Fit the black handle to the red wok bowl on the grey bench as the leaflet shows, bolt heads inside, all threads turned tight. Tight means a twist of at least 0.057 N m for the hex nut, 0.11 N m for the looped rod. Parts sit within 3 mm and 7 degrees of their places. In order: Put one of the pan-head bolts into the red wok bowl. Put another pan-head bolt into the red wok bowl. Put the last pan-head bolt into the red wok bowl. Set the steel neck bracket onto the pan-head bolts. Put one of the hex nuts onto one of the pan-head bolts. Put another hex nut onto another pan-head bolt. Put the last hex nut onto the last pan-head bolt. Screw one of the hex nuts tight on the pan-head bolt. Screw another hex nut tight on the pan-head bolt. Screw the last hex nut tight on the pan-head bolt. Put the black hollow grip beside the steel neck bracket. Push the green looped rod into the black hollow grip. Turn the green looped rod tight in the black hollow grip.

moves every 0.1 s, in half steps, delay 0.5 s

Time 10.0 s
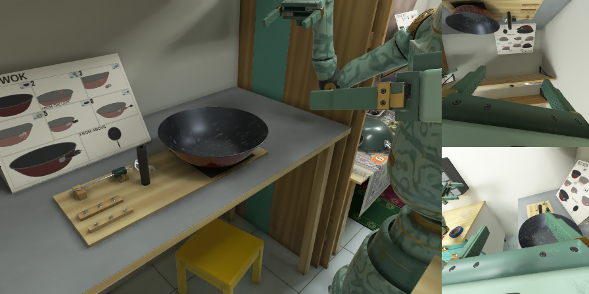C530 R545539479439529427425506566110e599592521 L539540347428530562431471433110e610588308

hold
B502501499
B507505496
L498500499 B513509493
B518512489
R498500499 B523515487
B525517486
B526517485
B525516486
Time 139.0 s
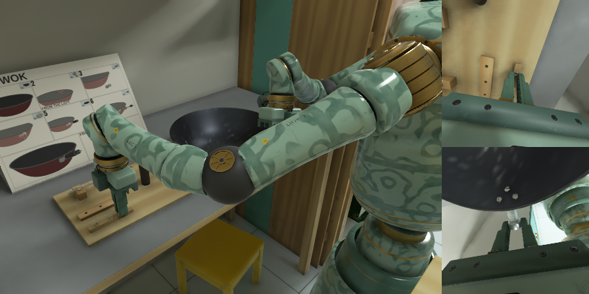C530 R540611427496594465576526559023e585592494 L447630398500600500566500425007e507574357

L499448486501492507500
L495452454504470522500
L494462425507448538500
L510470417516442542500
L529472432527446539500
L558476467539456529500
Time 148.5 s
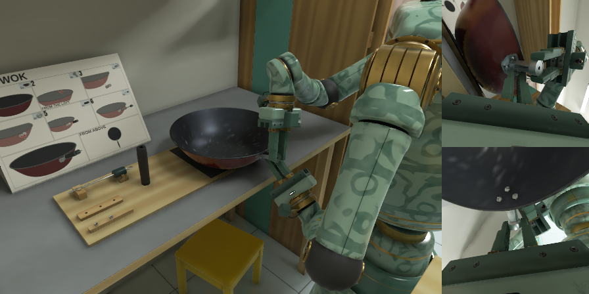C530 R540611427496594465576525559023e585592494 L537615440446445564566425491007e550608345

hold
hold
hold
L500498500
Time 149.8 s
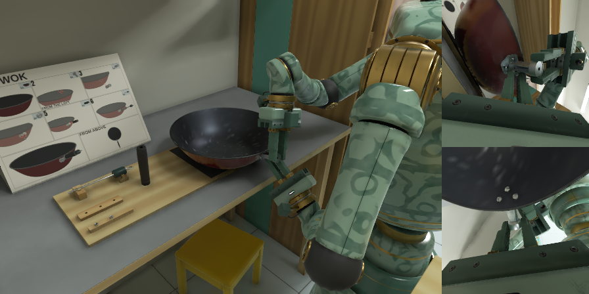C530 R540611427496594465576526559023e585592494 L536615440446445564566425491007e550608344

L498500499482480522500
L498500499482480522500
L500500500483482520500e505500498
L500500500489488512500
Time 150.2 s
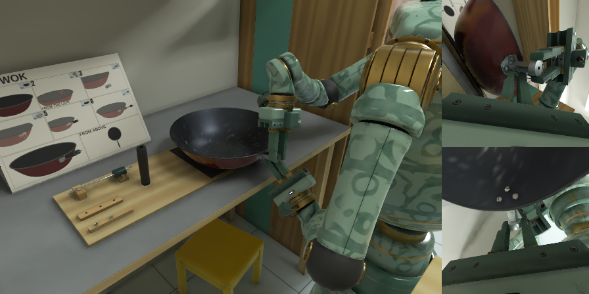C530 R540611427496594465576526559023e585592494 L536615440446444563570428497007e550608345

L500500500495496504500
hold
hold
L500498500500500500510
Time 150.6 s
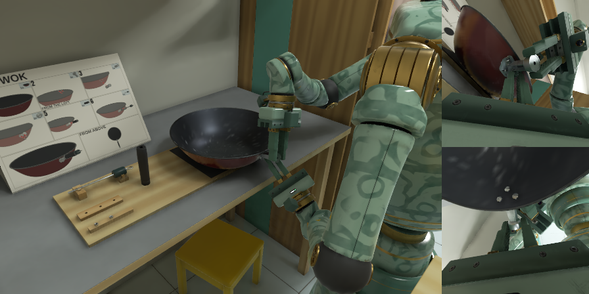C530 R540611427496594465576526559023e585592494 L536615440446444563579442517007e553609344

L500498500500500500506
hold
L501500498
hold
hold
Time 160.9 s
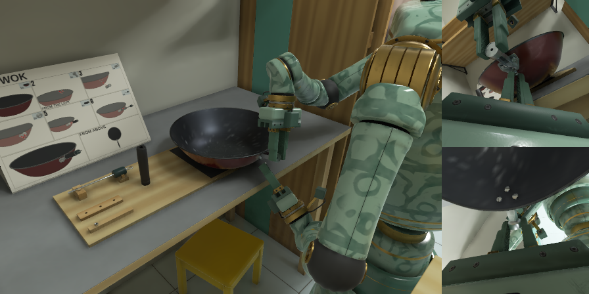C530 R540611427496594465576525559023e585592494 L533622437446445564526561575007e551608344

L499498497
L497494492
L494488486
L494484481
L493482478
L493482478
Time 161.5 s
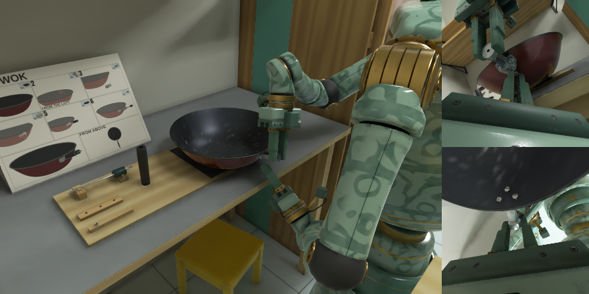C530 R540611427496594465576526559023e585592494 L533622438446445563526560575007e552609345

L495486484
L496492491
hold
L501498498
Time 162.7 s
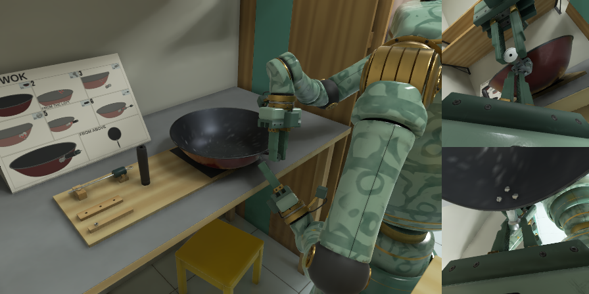C530 R540611427496594465576525559023e585592494 L531617431446445563526560575007e549605339

hold
L499496502
L499498502
L501498503
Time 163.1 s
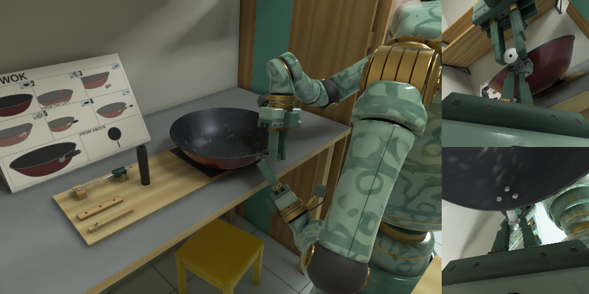C530 R540611427496594465576525559023e585592494 L530616432446445563526560575007e549605339

hold
hold
L501498498
L499498497
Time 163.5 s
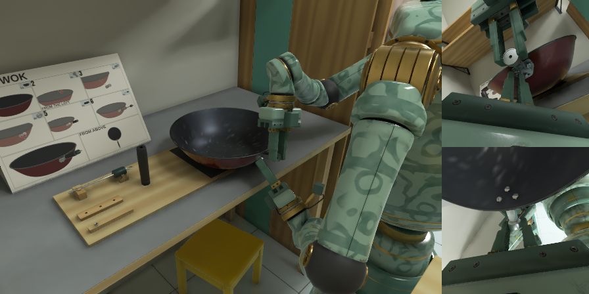C530 R540611427496594465576526559023e585592494 L529615433446445563526560575007e548605339

hold
L498500499
hold
L499500502
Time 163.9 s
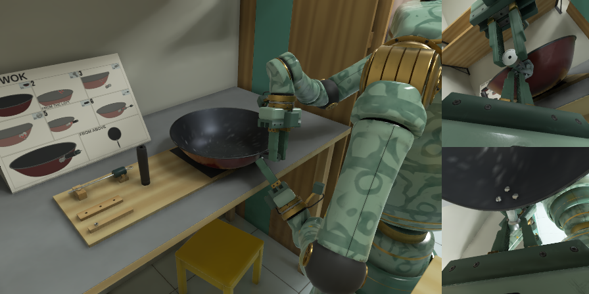C530 R540611427496594465576525559023e585592494 L529615433446445563526560575007e548605340

hold
L501500503
hold
L502500501
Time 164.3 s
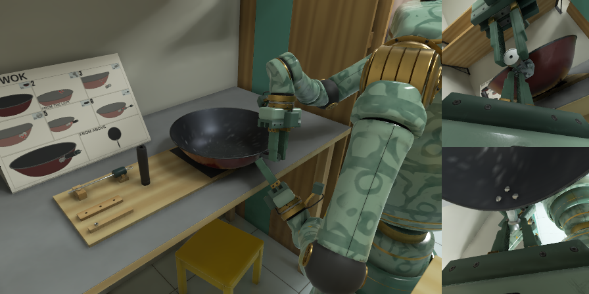C530 R540611427496594465576525559023e585592494 L529615433446445563526560575007e548605339

L503498499
hold
hold
hold
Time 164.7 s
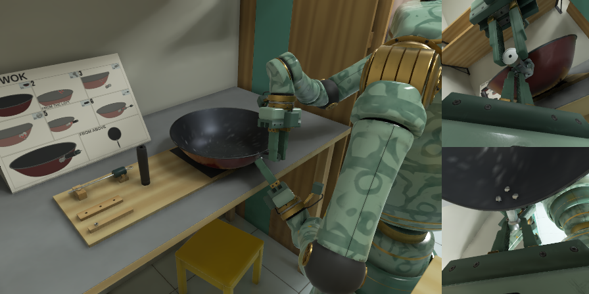C530 R540611427496594465576525559023e585592494 L529615433446445563526560575007e548605340

L500498500
hold
hold
hold
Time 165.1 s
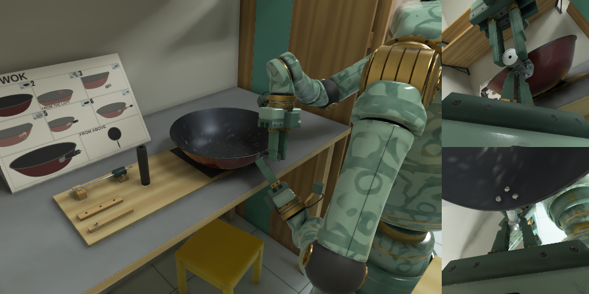C530 R540611427496594465576526559023e585592494 L529615433446445563526560575007e548605340

hold
L502500501
hold
L503498499
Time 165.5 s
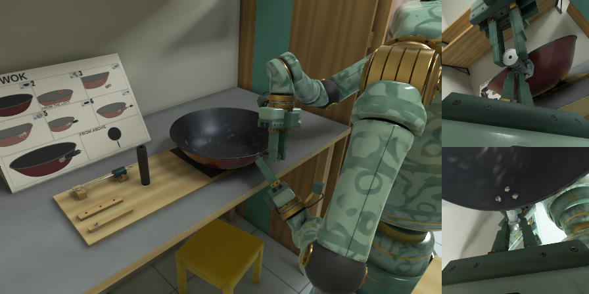C530 R540611427496594465576525559023e585592494 L529615433446445563526560575007e548605340

L501498498
L499498497
hold
hold
L499500502
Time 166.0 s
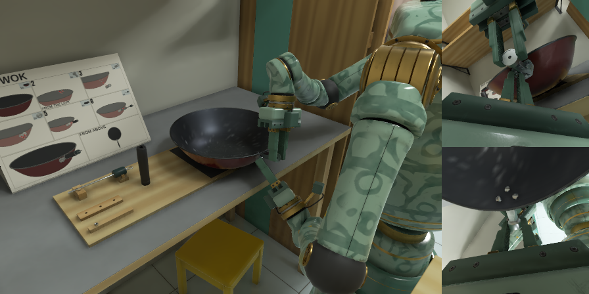C530 R540611427496594465576525559023e585592494 L529615433446445563526560575007e548605340

L499502502
hold
hold
L502500501
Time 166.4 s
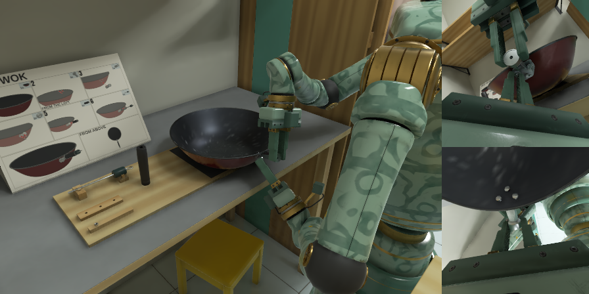C530 R540611427496594465576525559023e585592494 L529615433446445563526560575007e548605339

hold
L504498502
hold
L501498498
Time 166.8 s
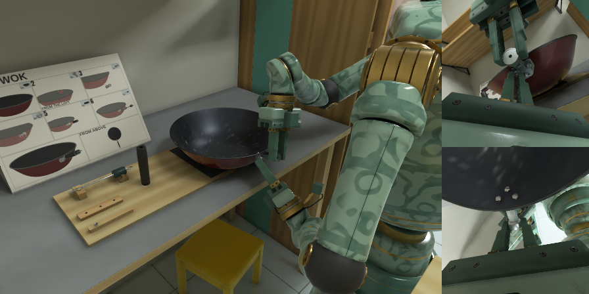C530 R540611427496594465576525559023e585592494 L529615433446445563526560575007e548605340

hold
hold
hold
hold
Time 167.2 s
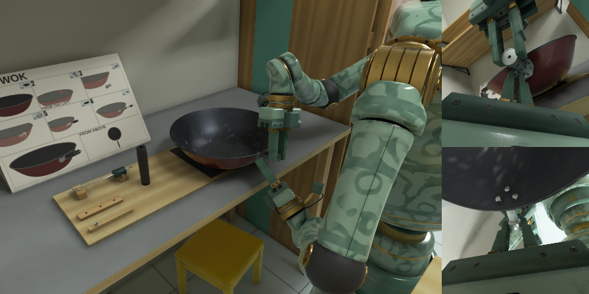C530 R540611427496594465576525559023e585592494 L529615434446445563526560575007e548605340

L500498500
hold
hold
L500498500
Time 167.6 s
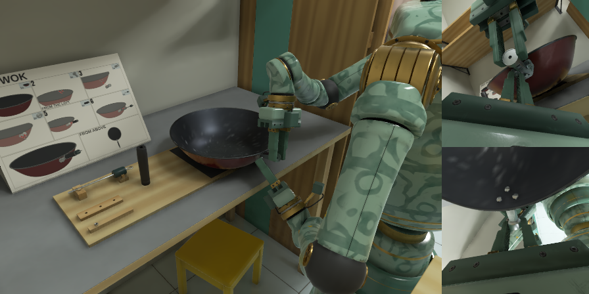C530 R540611427496594465576526559023e585592494 L529615433446445563526560575007e548605340

L499498502
hold
hold
L500498500499500502500
L500498500493492510500
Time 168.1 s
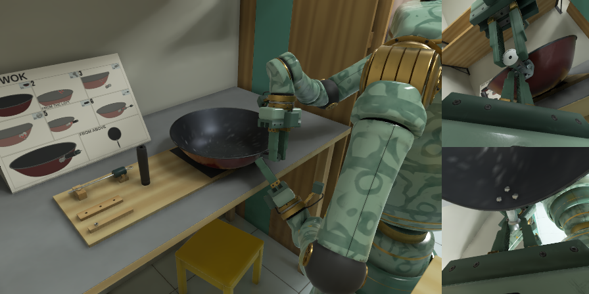C530 R540611427496594465576526559023e585592494 L529615433446445563526560575007e548605339

L500498500486484518500e503500499
L501498498483482520500
L501498498482480522500
L502498496482480522500
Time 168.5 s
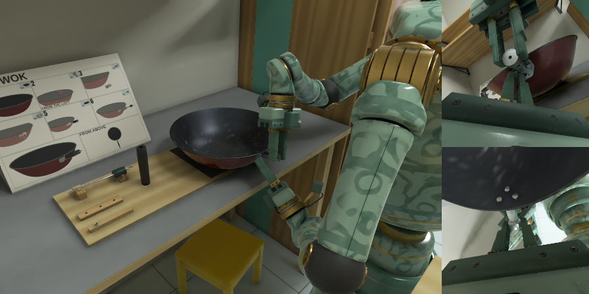C530 R540611427496594465576526559023e585592494 L529615434446445563526560575007e548605340

L501498498483482520500
L501498498489490512500
L501498498495496504500
L500498500
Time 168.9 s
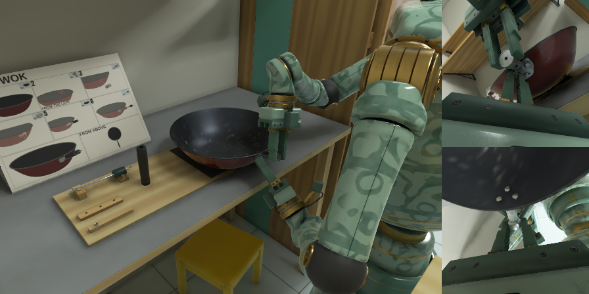C530 R540611427496594465576526559023e586592494 L528615434446444563513569571007e549605339

hold
L500498500500500500510
L500498500500500500506
hold
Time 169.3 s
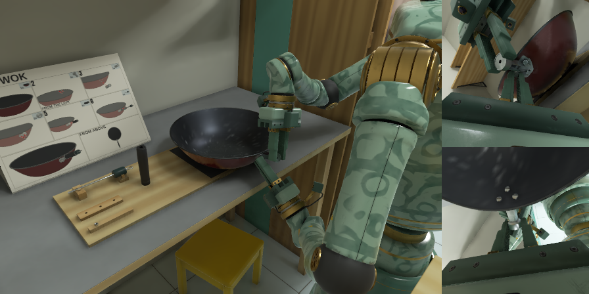C530 R540611427496594465576526559023e586592494 L528615433446445563494577563007e551605338

L502500501
hold
hold
hold
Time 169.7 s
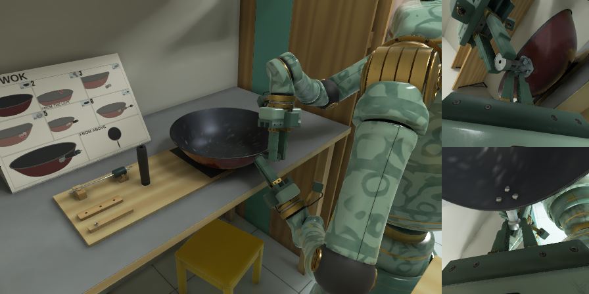C530 R540611427496594465576526559023e586592494 L528614433446445563494578562008e551605338

L505504494
L507512490
L497528485
L478538477499500502504
L463522451492500507500e475474475
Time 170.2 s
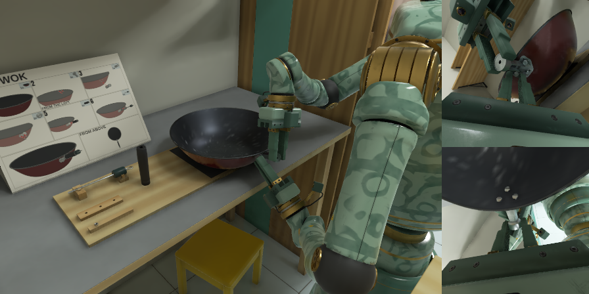C530 R540611427496594465576525559023e586592494 L528614433446445563494578562013e551605338

L450496424484502510500e458440446
L441478406480502512500e453416430
L440468403479502514500e451404434
L436454412476504516500
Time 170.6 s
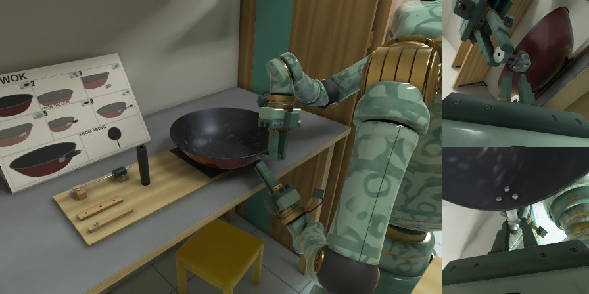C530 R540611427496594465576526559023e586592494 L528619431446445563494578562014e552605338

L431440425471506521500
L428432448466508525500
L421430474462508530500
L409434502456506531500
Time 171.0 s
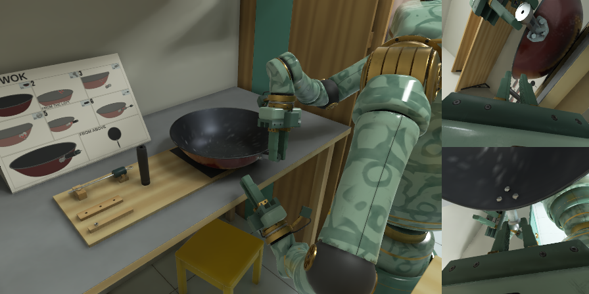C530 R540611427496594465576526559023e586592494 L517618414451449571488584553017e545594329

L400442522452500531500
L393454536452492531500
L388466541451486529500
L382472540454480523500
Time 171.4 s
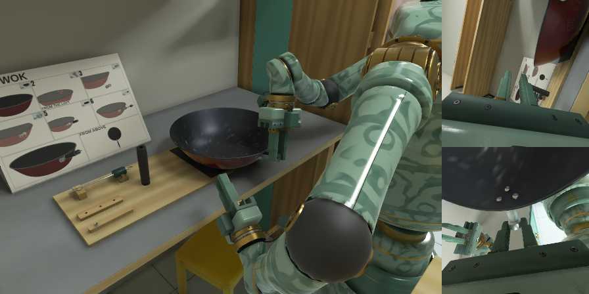C530 R540611427496594465576525559023e585592494 L502605400463460584476591533017e533568318

L379476536454474519500
L381480532455470512500
L386484528454468510500
L396492522455466508500
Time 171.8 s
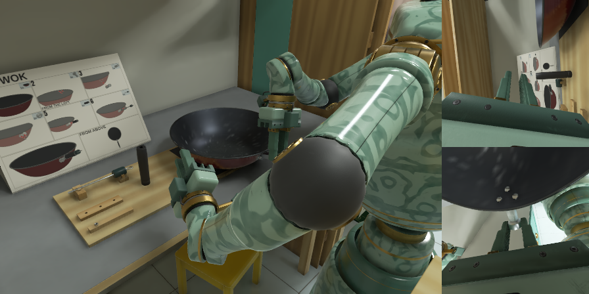C530 R540611427496594465576525559023e585592494 L483595405469481593457590505017e527549318

L406502520453466507500
L416516517447464511500
L426526508444460516500
L420522480448446518500
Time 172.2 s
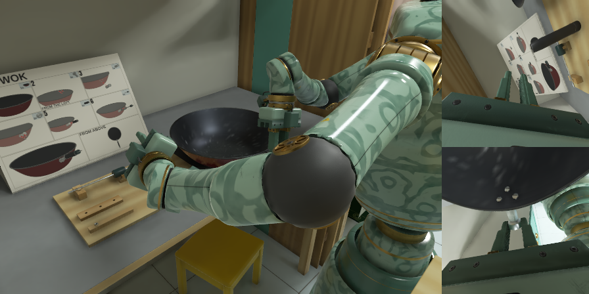C530 R540611427496594465576525559023e585592494 L454590414453510588447576463017e525550319

L411508453455434517500
L415502421469426504500
L425502397486422488500
L448512389499424472500
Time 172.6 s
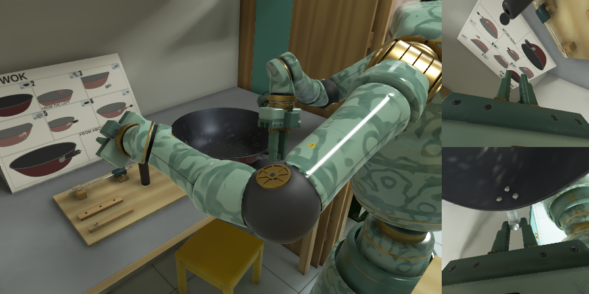C530 R540611427496594465576525559023e585592494 L437590418435531570453556432017e521563326

L475530397506430458500
L504550414512440443500
L530566434519450433500
L555574468525464427500
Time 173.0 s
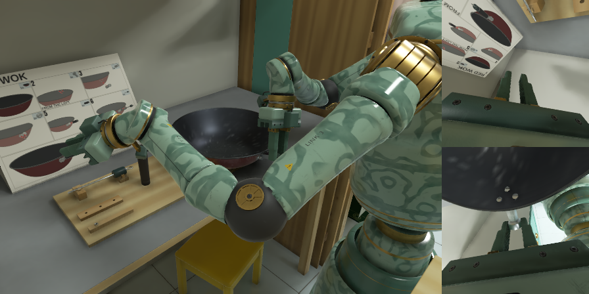C530 R540611427496594465576525559023e585592494 L416593405410541516494525403017e516579343

L572574500529478423500
L585574527533490420500
L588570539535498426500
L564558534525500448500
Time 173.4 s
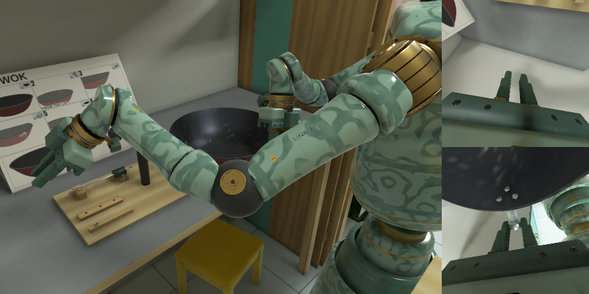C530 R540611427496594465576525559023e585592494 L412600384431570480547522414017e510580356

L534544520512500473500
L515526510
hold
hold
